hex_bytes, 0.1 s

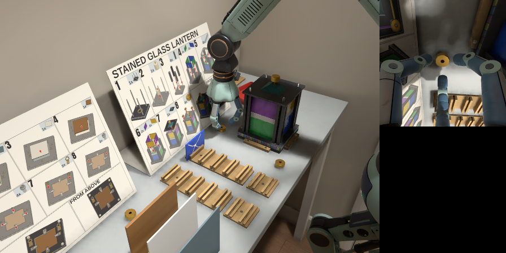R 83 575 834, 0 100 1, 47 0 -88, 38, tips 0 -27 146, 23 13 146, -23 13 146. Base. Camera 1396, -2 58 81, 100 3 0

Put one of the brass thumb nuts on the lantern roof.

7F87FE84B80080082BBBE800800800800800800800800800800800800
